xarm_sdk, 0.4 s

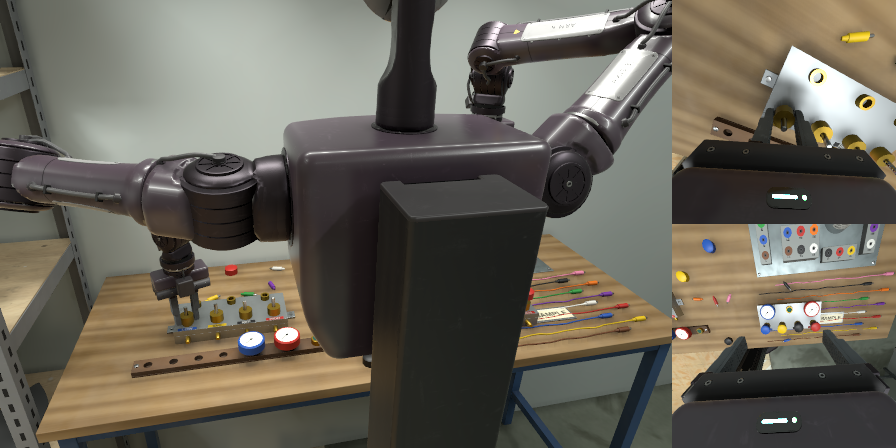R 405 -314 344, 0 0 -100, 0 -100 0, 110. L 408 345 56, 0 0 -100, 35 -94 0, 29. Base. Camera -478 201 673, 89 -19 -42, -21 -98 1
right.set_servo_cartesian([405.1, -313.8, 343.5, -179.9, 0.1, 0.0])
right.set_gripper_position(850)
left.set_servo_cartesian([407.7, 344.8, 55.6, 179.9, 0.1, 20.4])
left.set_gripper_position(221)
base.move(0.0, 0.0, 0.0)

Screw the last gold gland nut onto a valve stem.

right.set_servo_cartesian([405.1, -313.5, 343.9, -179.9, 0.1, 0.0])
left.set_servo_cartesian([407.5, 344.1, 55.8, 179.8, 0.1, -33.1])
left.set_gripper_position(176)
base.move(0.0, -0.1, 0.0)
